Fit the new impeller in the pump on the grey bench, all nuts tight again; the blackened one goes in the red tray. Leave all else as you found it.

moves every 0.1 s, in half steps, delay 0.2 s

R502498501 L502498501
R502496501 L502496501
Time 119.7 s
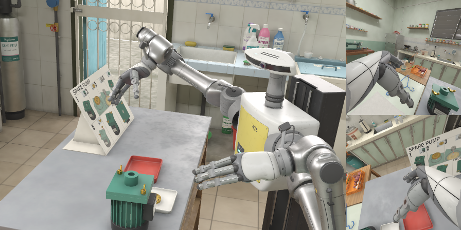C522 R464633610482566427426539554104t509490633i525612635m507613635r489613631e506623710 L533626466434562541570533563104t509510633i525388635m507387635r489387631e614683443

R502486501e498490499 L502486501e500488500
R502474504e500476500 L503474502e499476502
R502462504e500462500 L503462502e499464502
R503454502e498458499 L503452502e498454499
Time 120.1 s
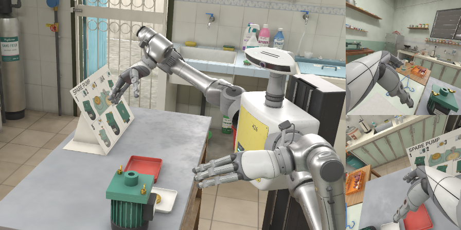C522 R464630610482566427426539554104t509490633i525612635m507613635r489613631e506620710 L533624466434562541570532563104t509510633i525388635m507387635r489387631e614680443

R502444501e496454495 L502442501e498444496
R502444501e496454495 L502446501e498446496
R502456501e498458499 L500456503e498458499
R503460502e498462499 L502458504e500462500
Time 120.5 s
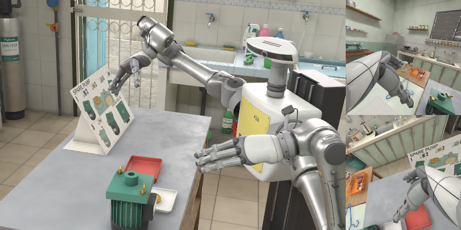C522 R464619610482566427426539554104t509490633i525612635m507613635r489613631e505611710 L533613466434562541570532563104t509510633i525388635m507387635r489387631e614669442

R503458502e498460499 L503456502e500458500
R502454501e498458499 L503454502e500458500
R502454501e498458499 L502454501e497458500
R502456501e498458499 L502456501e499458502
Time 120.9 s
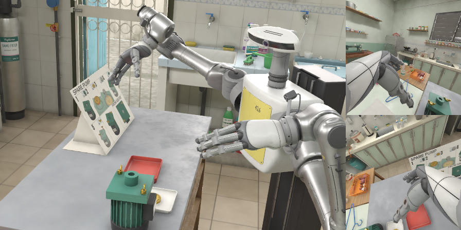C522 R464610610482566427426539554104t509490633i525612635m507613635r489613631e505602710 L533604466434562541570532563104t509510633i525388635m507387635r489387631e614661442

R502456504e498458499 L502454501e500456500
R502456504e500458500 L502456504e500458500
R503456502e498458499 L502456504e498458499
R502458501e498460499 L502458501e500460500
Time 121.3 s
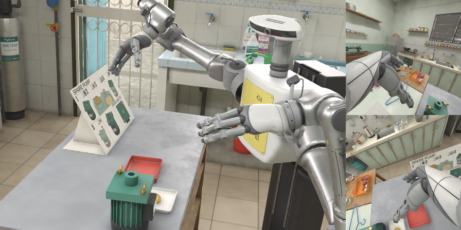C522 R464601610482566427426539554104t509490633i525612635m507613635r489613631e506593710 L533595466434562541570532563104t509510633i525388635m507387635r489387631e614651442

R502460501e498462499 L502458501e499460502
R502460501e498460499 L503458502e499462502
R503464502e499462502 L503464502e499466504
R503474502e500470503 L502474501e501476506
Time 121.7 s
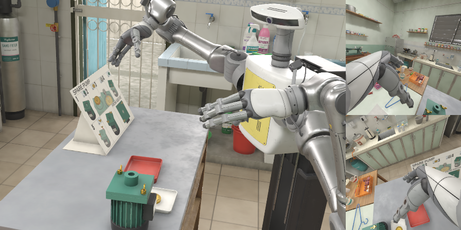C522 R464593610482566427426539554104t509490633i525612635m507613635r489613631e505584710 L533586466434562541570532563104t509510633i525388635m507387635r489387631e614643442

R502486504 L502486501
R500496503
hold
hold
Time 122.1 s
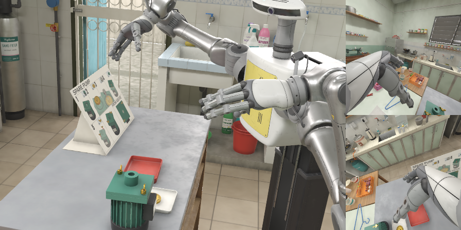C522 R464590610482566427426539554104t509490633i525612635m507613635r489613631e506580710 L533583466434562541570532563104t509510633i525388635m507387635r489387631e614640443

hold
hold
E513507
E538521
E572540
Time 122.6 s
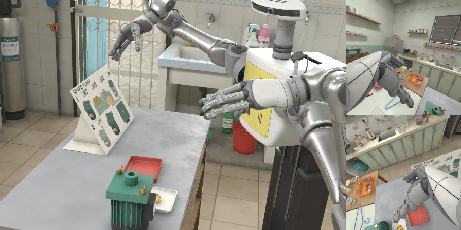C522 R464589610482566427426539554104t509490633i525612635m507613635r489613631e506580710 L533583466434562541570533563104t509510633i525388635m507387635r489387631e614640443

E605558
L503498503 E629571
E640576
E636574
